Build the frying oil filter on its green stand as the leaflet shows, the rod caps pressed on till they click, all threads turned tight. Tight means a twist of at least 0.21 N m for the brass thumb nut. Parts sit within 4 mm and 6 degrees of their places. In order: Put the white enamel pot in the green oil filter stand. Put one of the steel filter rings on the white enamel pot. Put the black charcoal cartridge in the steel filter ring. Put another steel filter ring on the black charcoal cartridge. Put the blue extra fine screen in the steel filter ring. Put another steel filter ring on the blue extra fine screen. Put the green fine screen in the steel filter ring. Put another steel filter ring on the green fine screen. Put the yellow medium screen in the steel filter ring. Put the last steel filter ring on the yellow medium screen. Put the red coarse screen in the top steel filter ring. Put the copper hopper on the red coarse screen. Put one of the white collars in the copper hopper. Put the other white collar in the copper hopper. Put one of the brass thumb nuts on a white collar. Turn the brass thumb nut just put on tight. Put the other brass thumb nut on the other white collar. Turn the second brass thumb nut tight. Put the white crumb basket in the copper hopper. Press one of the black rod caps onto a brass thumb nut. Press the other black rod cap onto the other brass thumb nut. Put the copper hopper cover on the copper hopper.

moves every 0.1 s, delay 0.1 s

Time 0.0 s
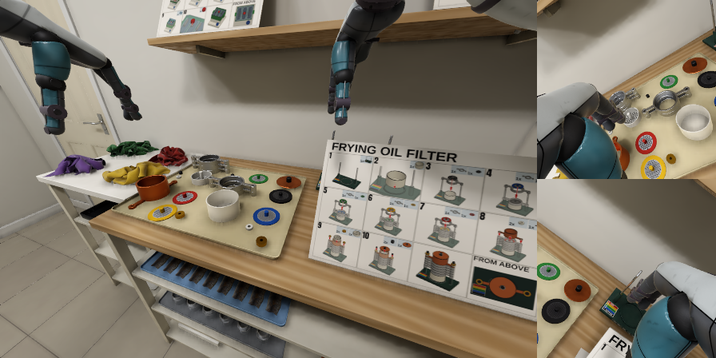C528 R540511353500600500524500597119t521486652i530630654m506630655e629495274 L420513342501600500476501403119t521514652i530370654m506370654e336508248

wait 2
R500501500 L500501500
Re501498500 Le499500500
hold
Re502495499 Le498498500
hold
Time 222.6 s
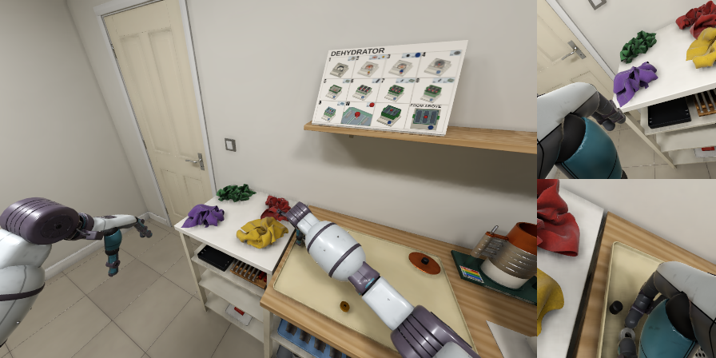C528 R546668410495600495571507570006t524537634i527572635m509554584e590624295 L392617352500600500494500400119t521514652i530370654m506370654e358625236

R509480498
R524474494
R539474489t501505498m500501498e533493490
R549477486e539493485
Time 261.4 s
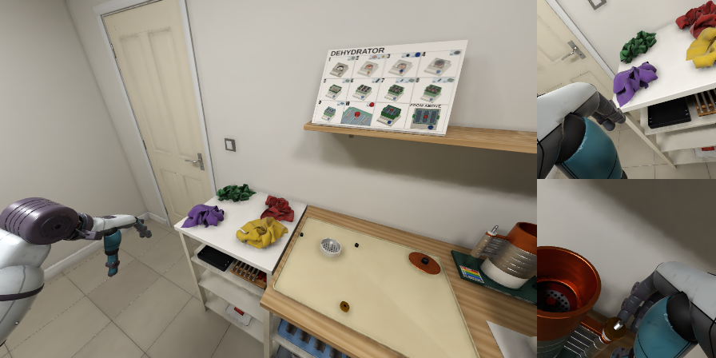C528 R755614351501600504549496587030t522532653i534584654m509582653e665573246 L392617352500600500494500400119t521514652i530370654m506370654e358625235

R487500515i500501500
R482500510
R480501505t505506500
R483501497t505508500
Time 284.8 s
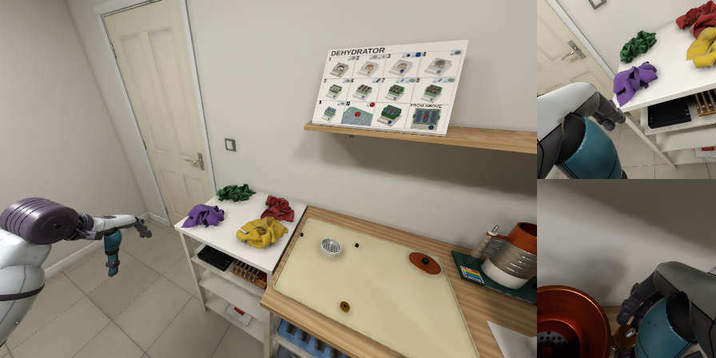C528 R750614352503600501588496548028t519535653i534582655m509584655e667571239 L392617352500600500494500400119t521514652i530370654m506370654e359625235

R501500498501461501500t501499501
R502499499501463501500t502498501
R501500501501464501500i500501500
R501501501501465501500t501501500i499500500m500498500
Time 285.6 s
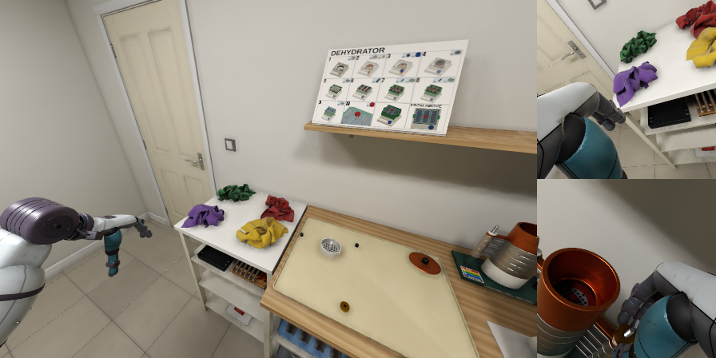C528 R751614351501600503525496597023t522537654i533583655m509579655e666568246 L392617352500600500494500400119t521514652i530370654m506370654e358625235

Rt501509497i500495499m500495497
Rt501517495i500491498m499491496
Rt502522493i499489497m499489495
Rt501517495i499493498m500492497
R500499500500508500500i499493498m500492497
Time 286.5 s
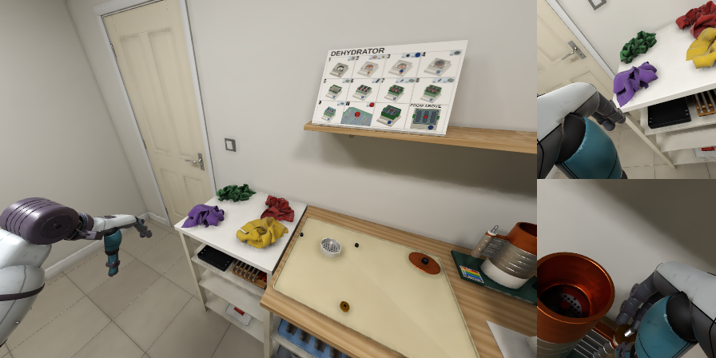C528 R750614352501600503552497585019t518540652i534580654m509578655e668570239 L392617352500600501494501400119t521514652i530370654m506370654e358625236

R499499501500527500500t507519494i498492498m499489495
R499499501500527499500t509522493i498491497m499487494
R498499502500527499500t510523492
R498499502500528499500i498490497m500491497
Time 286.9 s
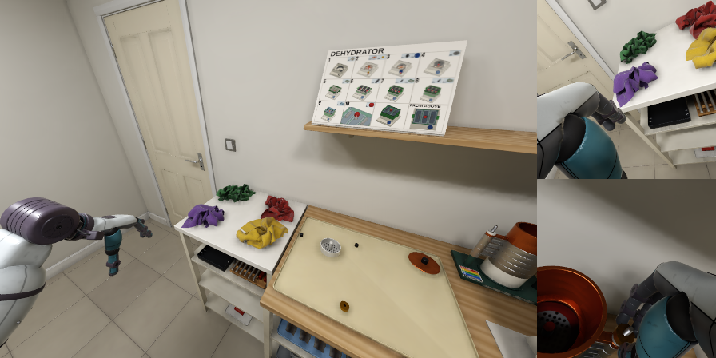C528 R750615352503600502577496564016t515541652i534579654m508575653e668569236 L392617352500600500494500400119t521514652i530370654m506370654e358625236

R498499502500528500500t513522493
R499498502500521500500t515522493i497489497
Rt517522493m500490496
hold
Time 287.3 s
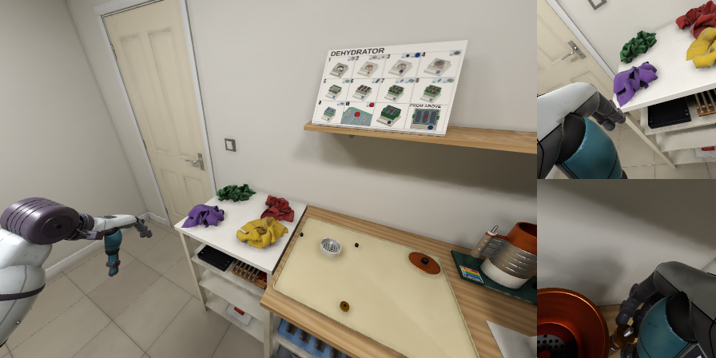C528 R750614351503600502593496537015t513541652i534580654m509573653e667570240 L392617352500600500494500400119t521514652i530370654m506370654e358625235

Rt518521493m500494497
R497499504
Rt515520494m499498499
hold
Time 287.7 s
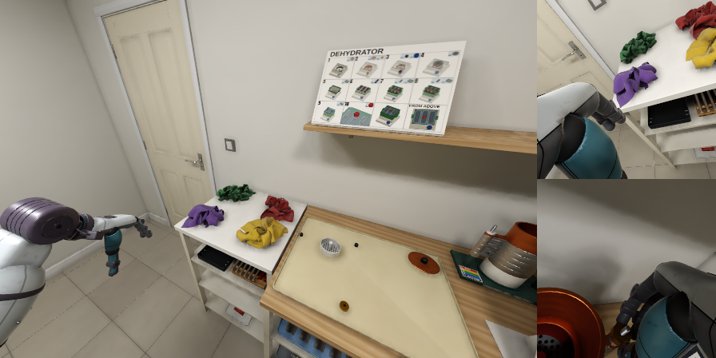C528 R750614351504600502593496537014t517541652i534580654m509571652e667570240 L392617352500600501494501400119t521514652i530370654m506370654e358625236

Rt510513497i499493498m500499500
Rt503503500i500498500m501500500
Rt500500499i500501500
Rt501500500m500501500
Rt502500500i500501500
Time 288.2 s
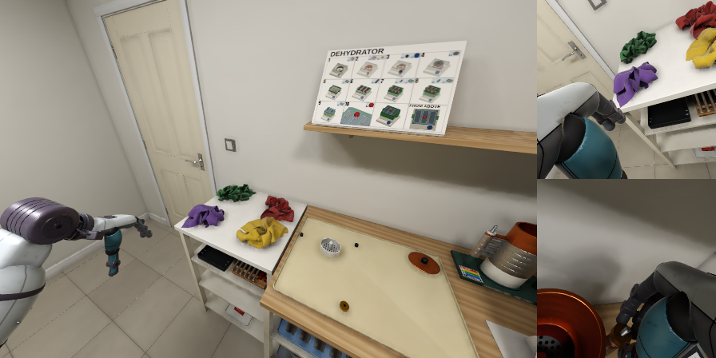C528 R750614351504600502593496536017t515540652i534581655m509572653e667570240 L392617352500600501494501400119t521514652i530370654m506370654e358625236

Rt502500500i500501500m500501500
Rt502498500i500504500m501503500
Rt504493500i500506500m501510500
Rt506492500m501512500
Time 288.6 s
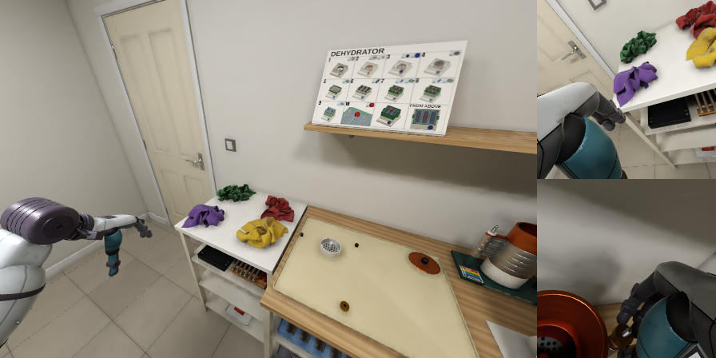C528 R750614352504600502593496536023t516537652i534584655m509576653e667570241 L392617352500600500494500400119t521514652i530370654m506370654e358625236

Rt505494501i500501500m500511501
Rt502498501m500504501
Ri500498500m500499501
Rt500501500i500498500
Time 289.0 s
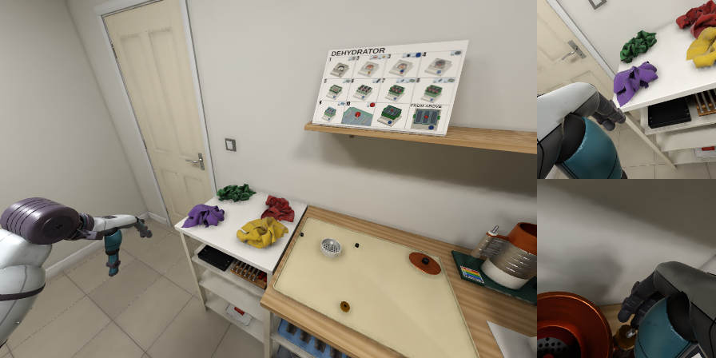C528 R750614352503600502593496537037t521530653i534587655m509588654e667570241 L392618352500600500494500400119t521514652i530370654m506370654e359625235

hold
hold
hold
hold
Re498508503
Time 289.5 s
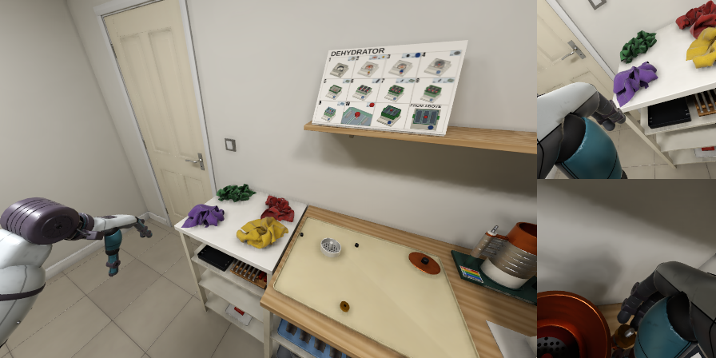C528 R750614352503600502593496537034t521531653i534585655m510586654e667570241 L392617352500600500494500400119t521514652i530370654m506370654e358625235

Re496515505
Re495518507
Re495517507
Re494516508
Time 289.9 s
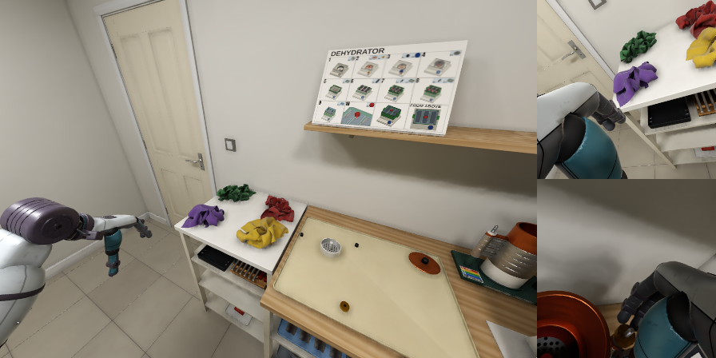C528 R750614352503600502593497537034t521531653i534585655m510585654e665576243 L392617352500600500494500400119t521514652i530370654m506370654e358625235

Re494516508
Re493516509
R500502499e493516509
Re496510506
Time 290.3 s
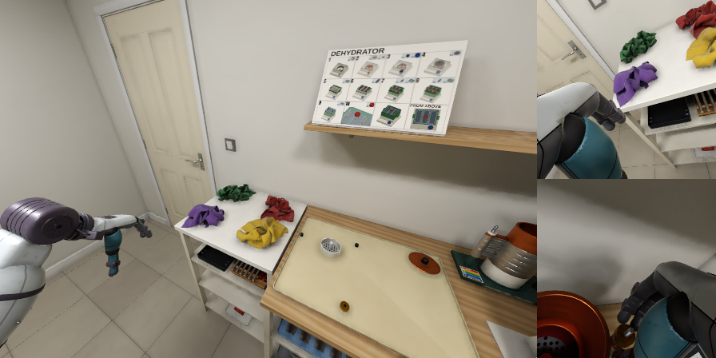C528 R750614352503600502593497537034t521531653i534585655m510585654e663581245 L392617352500600500494500400119t521514652i530370654m506370654e358625236

hold
hold
hold
hold
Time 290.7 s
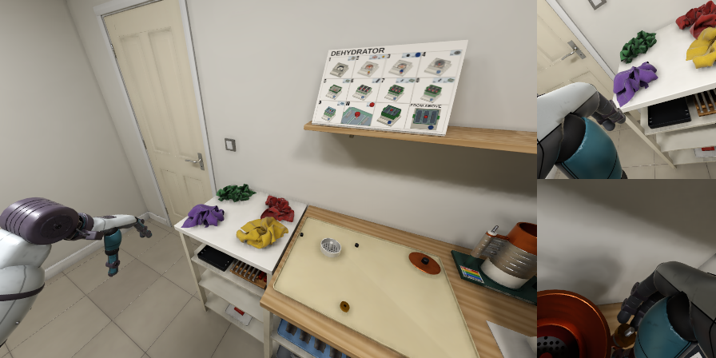C528 R750614352503600502593496537034t521531653i534585655m510585654e662584246 L392617352500600500494501400119t521514652i530370654m506370654e358625235

hold
R500496500500496500500
R500492500500491500500
R501487500500486500500
R500485499500483500500
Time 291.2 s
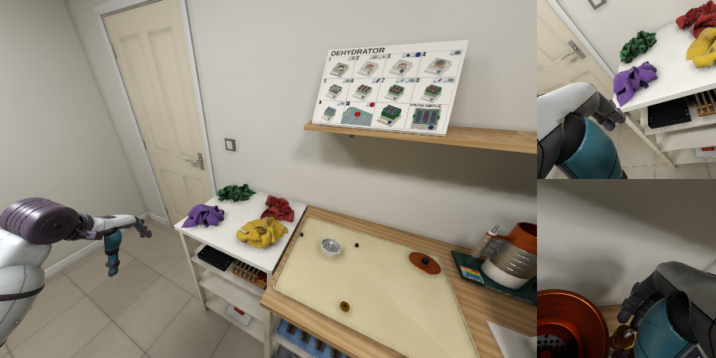C528 R750612352503600502590496544034t521531653i534585655m510585654e663582244 L392617352500600500494500400119t521514652i530370654m506370654e358625235

R499483497500481500500
R497482492500482500500
R489481478501489501500
R480479464501496501500t500498500i500502500m500502500
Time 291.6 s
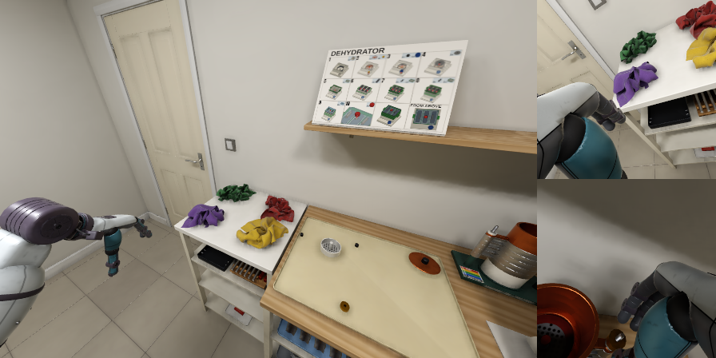C528 R749605350503600502576496565034t521531653i534585655m510586654e666580238 L392617352500600500494500400119t521514652i530370654m506370654e358625235

R472472467t500497500i500503500m499503500
R465467480500499501500
R454473494499496502500m500501500
R445485500498493502500
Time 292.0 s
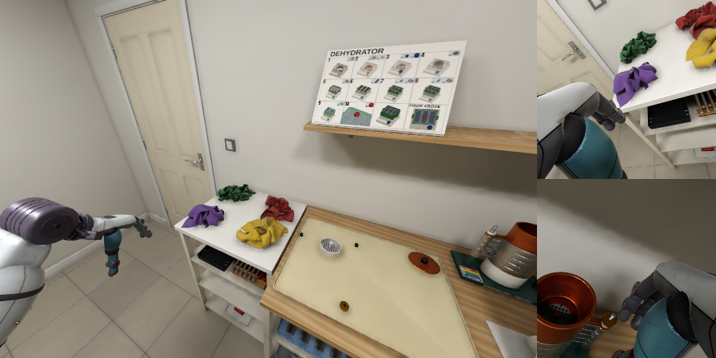C528 R739596340504600503575495566039t521528653i534588655m509588654e668579225 L392617352500600501494501400119t521514652i530370654m506370654e358625236

R440495501498492502500e503495476
R440497499499493502500
R440501497500494502500
R439505498500495502500
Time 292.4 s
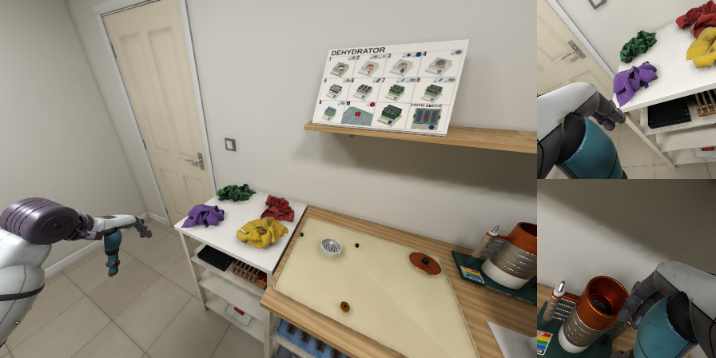C528 R717592339503600502568497573040t521528653i534588655m509588654e670577214 L392617352500600500494500400119t521514652i530370654m506370654e358625235

R439510499499495502500
R440513500499495502500
R441516500499495502500
R441517499499494502500
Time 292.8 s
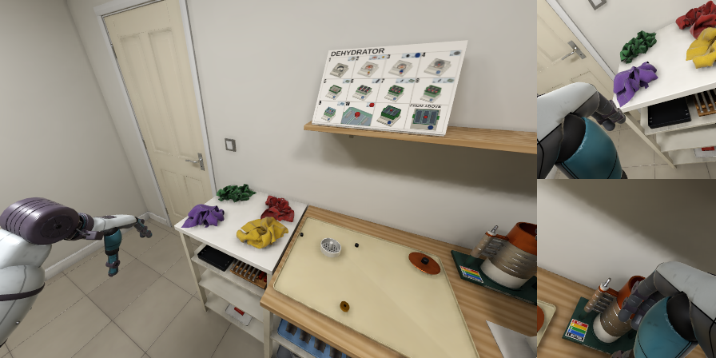C528 R693595338502600501563497578040t521528653i534588655m509588654e670576207 L392617352500600500494500400119t521514652i530370654m506370654e358625235

R441518499499493501500
R442519499499492501500e499505497
R443521499499492502500
R443522499499493502500
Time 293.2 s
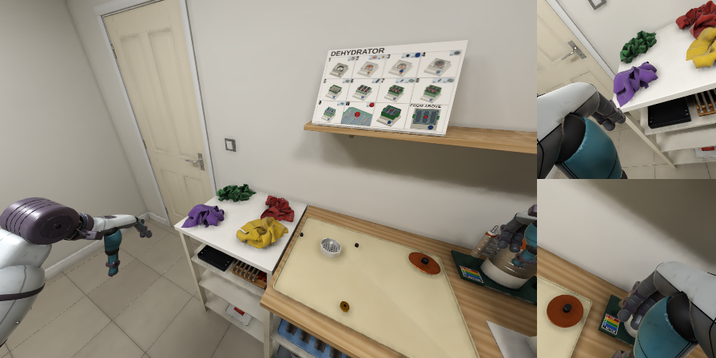C528 R669602338502600501555498583040t521528653i534588655m509588654e670578205 L392617352500600500494500400119t521514652i530370654m506370654e358625236

R443522499499493502500
R443523499499493501500
R444523499499493501500
R444524500499493501500
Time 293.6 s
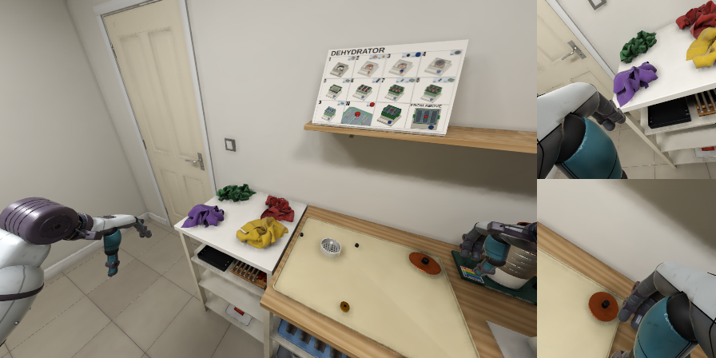C528 R644611337501600500546500589040t521528653i534588655m509588654e667587208 L392617351500600500494500400119t521514652i530370654m506370654e358625235

R445524500499493501500
R445525499499493501500
R444525499499492501500
R445524499499492501500
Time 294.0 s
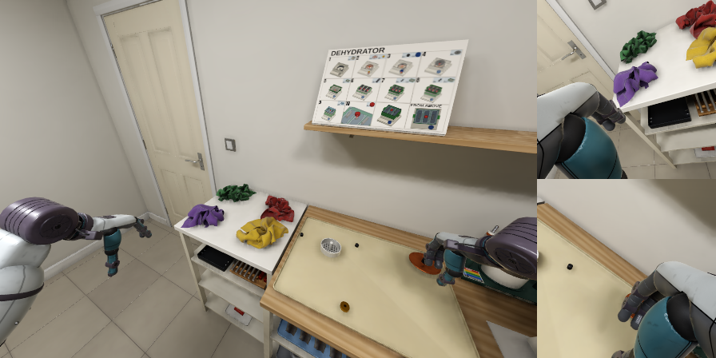C528 R624620336501600499538501592040t521528653i534588655m509588654e664595213 L392617351500600500494500400119t521514652i530370654m506370654e358625235

R445524500499491501500
R445525500499490501500
R445526500499490501500
R446526499499492501500
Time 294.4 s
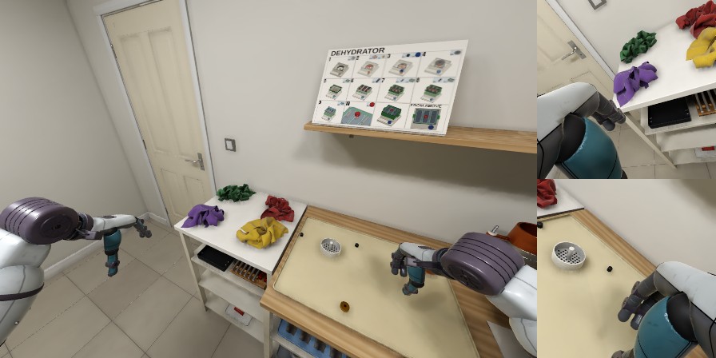C528 R602630336500600497526503596040t521528653i534588655m509588654e658606220 L392617351500600500494500400119t521514652i530370654m506370654e358625235

R448526499e478528520
R450526499
R460523499
R472520499
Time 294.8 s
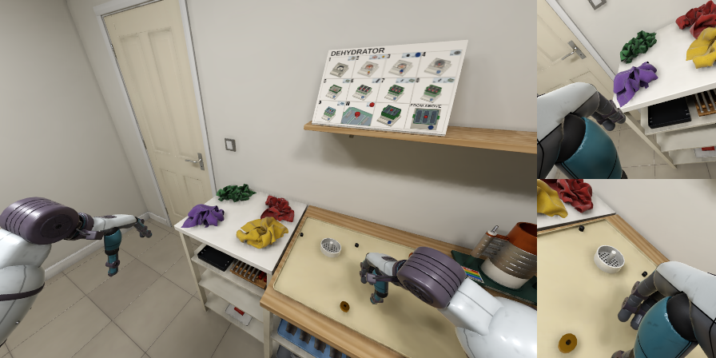C528 R579642336500600497519504598040t521528653i534588655m509588654e647621230 L392617352500600500494500400119t521514652i530370654m506370654e358625236

R486511500
hold
hold
hold
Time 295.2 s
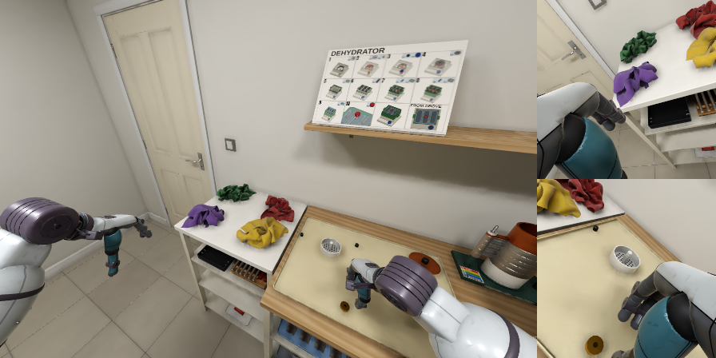C528 R573646336500600496520504598040t521528653i534588655m509588654e644624231 L392617352500600500494500400119t521514652i530370654m506370654e358625235

hold
R497510500
R493521501
R490530501
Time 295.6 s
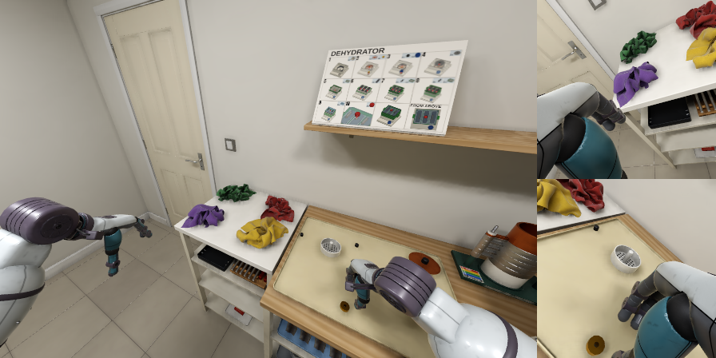C528 R573648336499600496519504598040t521528653i534588655m509588654e644624230 L392617352500600500494500400119t521514652i530370654m506370654e358625236

R490530502500499500500
R492526501
R494520500
R497514500
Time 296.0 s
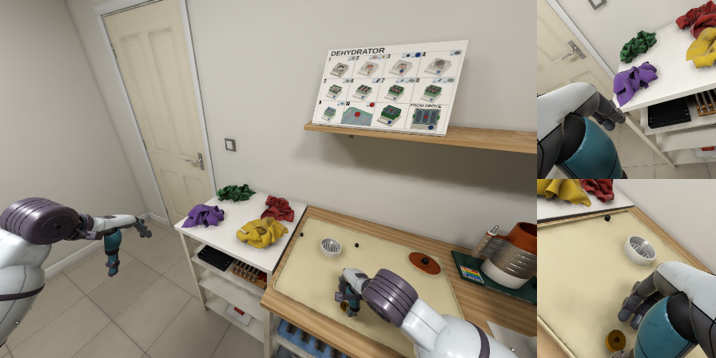C528 R569660336499600496518504598040t521528653i534588655m509588654e640630228 L392617352500600500494500400119t521514652i530370654m506370654e358625235

R499512500
R500508500
hold
hold
